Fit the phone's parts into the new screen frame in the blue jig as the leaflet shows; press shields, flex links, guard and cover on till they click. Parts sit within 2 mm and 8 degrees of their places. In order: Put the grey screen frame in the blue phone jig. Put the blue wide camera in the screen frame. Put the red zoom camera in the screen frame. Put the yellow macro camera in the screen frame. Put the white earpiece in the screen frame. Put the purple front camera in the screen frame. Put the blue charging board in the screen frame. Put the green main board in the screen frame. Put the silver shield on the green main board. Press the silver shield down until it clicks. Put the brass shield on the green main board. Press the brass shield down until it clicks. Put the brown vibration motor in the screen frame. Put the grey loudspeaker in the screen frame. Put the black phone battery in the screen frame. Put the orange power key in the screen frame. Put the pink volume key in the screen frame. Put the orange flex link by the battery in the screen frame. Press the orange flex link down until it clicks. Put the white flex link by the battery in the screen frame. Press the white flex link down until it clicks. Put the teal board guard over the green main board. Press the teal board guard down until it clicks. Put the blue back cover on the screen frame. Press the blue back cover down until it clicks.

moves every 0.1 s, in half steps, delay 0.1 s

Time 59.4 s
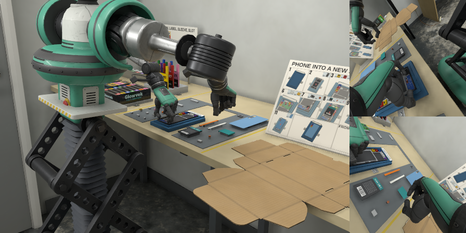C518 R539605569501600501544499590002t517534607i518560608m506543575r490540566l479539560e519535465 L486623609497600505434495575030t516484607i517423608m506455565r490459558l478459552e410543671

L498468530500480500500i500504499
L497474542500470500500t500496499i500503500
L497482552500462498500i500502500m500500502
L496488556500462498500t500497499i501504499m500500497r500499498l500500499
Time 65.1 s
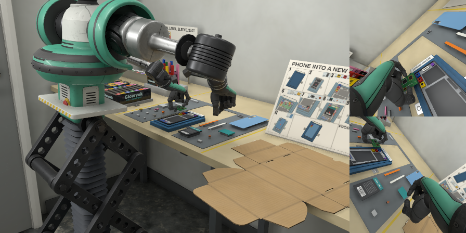C518 R539605569501600501544499590002t517534607i518560608m506543575r490540566l479539560e519535465 L503620637505600505423507436019t517477607i517430608m506456564r490458557l478459552e414554666

L534508440
L520506463
hold
hold
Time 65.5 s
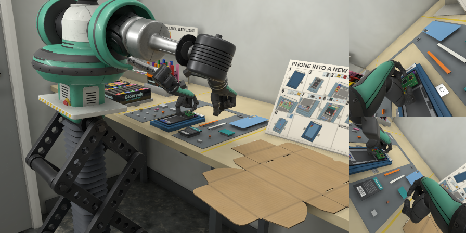C518 R539605569501600501544499590002t517534607i518560608m506543575r490540566l479539560e519535465 L511622624506600507424509436019t517477607i517430608m506456564r490458557l478459552e425559660

L500500502
hold
L500504500
L498508500
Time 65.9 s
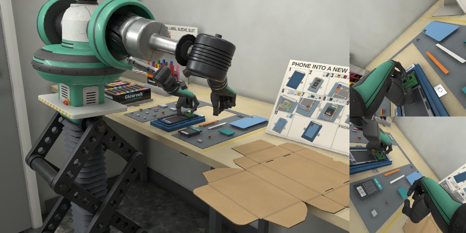C518 R539605569501600501544499590002t517534607i518560608m506543575r490540566l479539560e519535465 L511622624506600506424509436019t517477607i517430608m506456564r490458557l478459552e425559659

L498512500t500498499i500502499
Lt499500500i500501500
Lt500501500i500499500
L500500500t500502500i500498500
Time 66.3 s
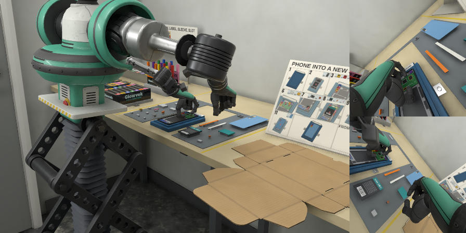C518 R539605569501600501544499590002t517534607i518560608m506543575r490540566l479539560e519535465 L511624624506600506424509436019t517477607i517430608m506456564r490458557l478459552e425560659

Lt500503500i500497500
Lm500501504r500500503l500500503
Lt500501500i499498500m500500506r500501504l500501503
L496490502m500500506
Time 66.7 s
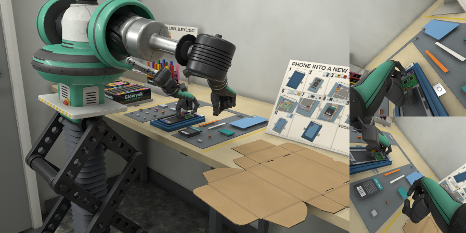C518 R539605569501600501544499590002t517534607i518560608m506543575r490540566l479539560e519535465 L511624624506600506424509436023t516479607i517428608m506456565r490458558l478459553e425560659

L490472503m500500506r500502504l501502503
L469460512500498502500t501494500i501506500r500501505l501501505
L438462524498498504500t501489500i501512500m500500503e450472535
L412474535496498506500t500498499i500502499m500500501l500499502e423470541
